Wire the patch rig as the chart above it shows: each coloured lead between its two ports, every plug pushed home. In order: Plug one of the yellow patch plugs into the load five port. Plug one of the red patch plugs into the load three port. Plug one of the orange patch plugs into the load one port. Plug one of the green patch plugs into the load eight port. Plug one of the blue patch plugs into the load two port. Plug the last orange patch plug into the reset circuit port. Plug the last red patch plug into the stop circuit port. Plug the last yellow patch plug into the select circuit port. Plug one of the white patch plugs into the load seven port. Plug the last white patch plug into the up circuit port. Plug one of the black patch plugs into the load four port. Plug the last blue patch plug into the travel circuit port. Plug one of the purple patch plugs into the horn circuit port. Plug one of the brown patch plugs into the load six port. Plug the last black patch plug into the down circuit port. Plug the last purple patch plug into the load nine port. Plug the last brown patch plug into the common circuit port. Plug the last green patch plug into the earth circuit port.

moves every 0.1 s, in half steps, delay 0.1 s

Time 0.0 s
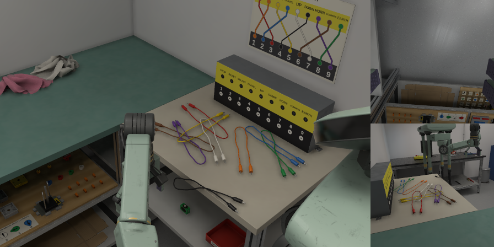C535 R480707450500600500432500426120e490678367

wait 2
B501502498
B502504495
B503507493
B504509491
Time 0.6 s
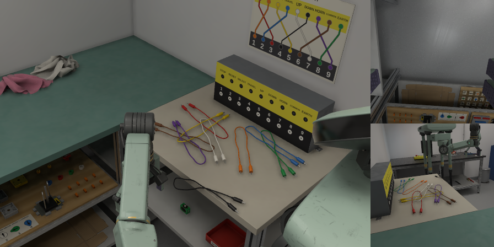C535 R479707451500600500432500427120e490678367

B506511489
B507513486
B508515484
B508517481
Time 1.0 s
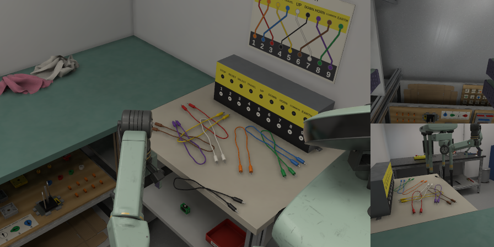C535 R477707454500600500429500430120e484678371

B509519480
B511521478
B512523476
B513525473
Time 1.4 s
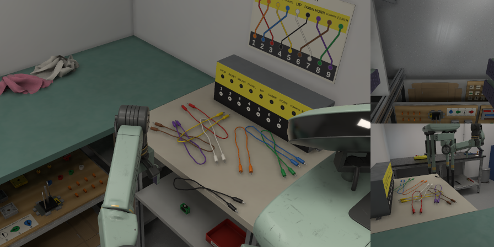C535 R474707460500600500425500434120e476678376

B514527471
B515529469
B515530468
B516531466
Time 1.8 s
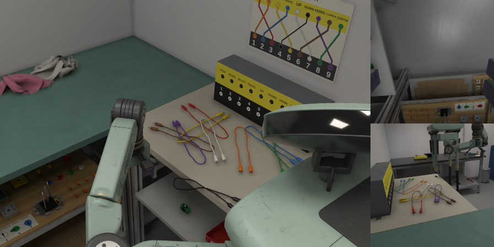C535 R472707466500600500420500440120e468678381

B518533464
B518535463
B519537461
B520538459
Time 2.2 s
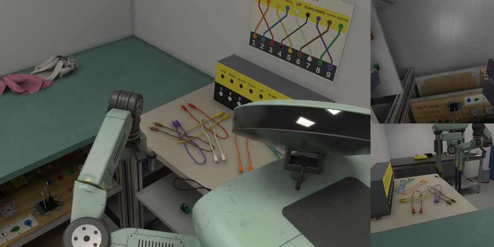C535 R468707477500600500413500450120e453678394

B521538459
B521540457
B522541455
B522542455
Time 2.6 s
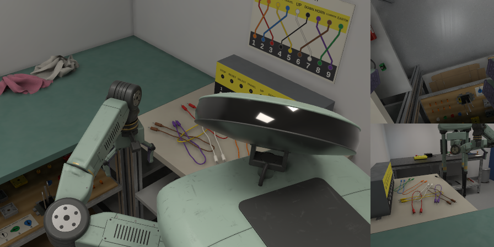C535 R466707487500600500408500460120e444678405

B523543454
B524545452
B524544452
B524545451
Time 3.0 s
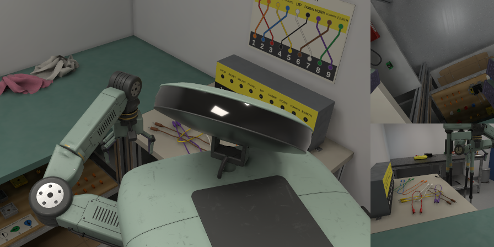C535 R465707500500600500404500473120e432678421

B525545450
B525547449
B526547449
B525547450
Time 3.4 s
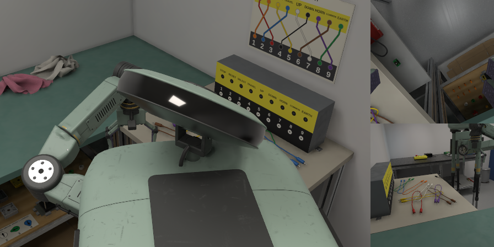C535 R467707514500600500401500487120e422678440

B525547450
B525547450
B525546450
B526547449
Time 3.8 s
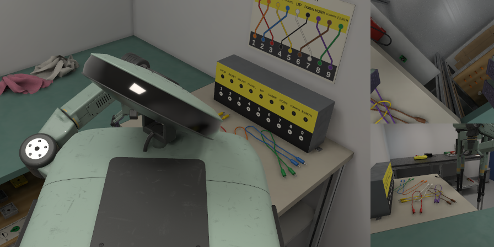C535 R469707527500600500400500502120e415678461

B526547449
B525547449
B524546451
B525546450
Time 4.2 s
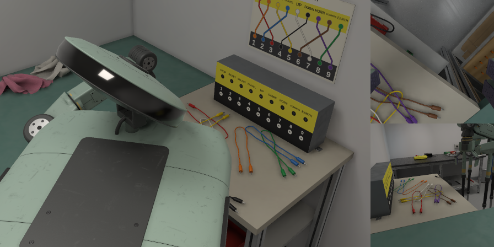C535 R475707542500600500402500519120e410678489

B525545451
B524544452
B523544452
B523544453
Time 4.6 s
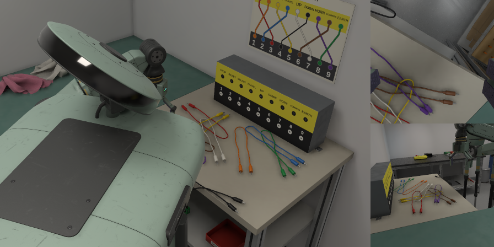C535 R482707552500600500405500531120e410678505

B522542456
B522540457
B521539457
B520539458
